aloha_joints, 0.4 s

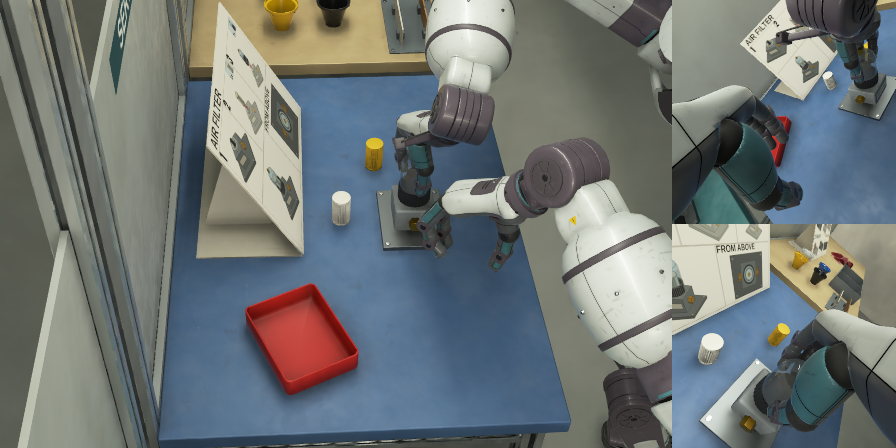R joints 154 14 -105 108 -81 109 -25, 636 35 969, 0 -1 -100, 38 -92 0, 46, tips 21 25 153, 31 90 155, 6 91 155. L joints 128 82 -56 131 96 -85 30, 546 319 1085, 0 0 -100, -93 37 1, 60, tips 21 -17 153, 30 -98 155, 6 -98 154. Torso joints 270. Camera 645 1312 2126, 7 -70 -71, -99 -11 1
[2.237, 1.430, -0.974, 2.285, 1.675, -1.476, 0.522, 0.51, 0.021, -0.017, 0.153, 0.030, -0.098, 0.155, 0.006, -0.098, 0.154, 2.694, 0.245, -1.829, 1.894, -1.420, 1.908, -0.443, 0.38, 0.021, 0.025, 0.153, 0.031, 0.090, 0.155, 0.006, 0.091, 0.155, 0.270]

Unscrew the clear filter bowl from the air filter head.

[2.238, 1.428, -0.974, 2.284, 1.674, -1.478, 0.522, 0.51, 0.021, -0.017, 0.153, 0.030, -0.098, 0.155, 0.006, -0.098, 0.154, 2.688, 0.454, -1.782, 2.149, -1.814, 1.563, -1.213, 0.26, 0.024, 0.060, 0.143, 0.030, 0.066, 0.148, 0.006, 0.077, 0.151, 0.270]
